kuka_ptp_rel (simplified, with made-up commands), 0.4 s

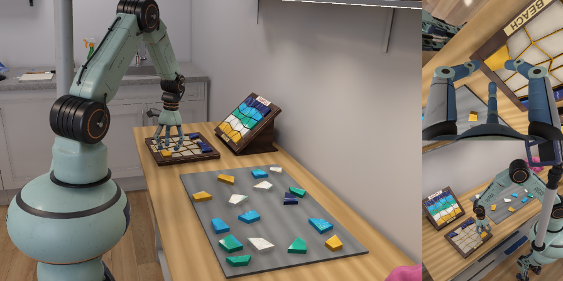R joints -50 37 104 -1 42 26, 287 369 72, -11 -5 -99, 90 41 -12, 50, tips 0 -33 146, 29 16 146, -29 17 147. Torso joints 312. Base. Camera 48 -1074 654, 26 90 -36, 96 -27 1

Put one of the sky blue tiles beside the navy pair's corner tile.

PTP_REL {A1 7.32, A2 -6.28, A3 11.41, A4 -1.58, A5 -6.18, A6 1.16}
GRIP(47.2)
SET_thumb({thumb_x 0.0, thumb_y -0.3, thumb_z 1.0})
SET_index({index_x 1.3, index_y 1.3, index_z 1.1})
SET_middle({middle_x -1.4, middle_y 1.4, middle_z 1.1})
